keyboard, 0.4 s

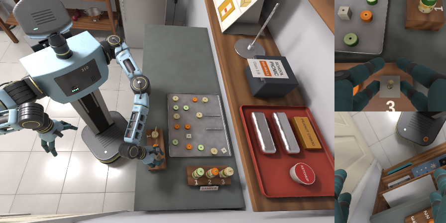R -400 754 261, 0 100 0, 41 0 91, 112, tips 19 -66 131, 19 66 131, -19 66 131, -19 -66 131. L 35 922 231, 64 76 7, 10 0 -100, 14, tips 19 16 130, 19 -15 130, -19 -20 131, -19 20 131. Base. Camera 1027, 7 87 48, 100 -8 0

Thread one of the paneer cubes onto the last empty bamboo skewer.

L> a1 f19
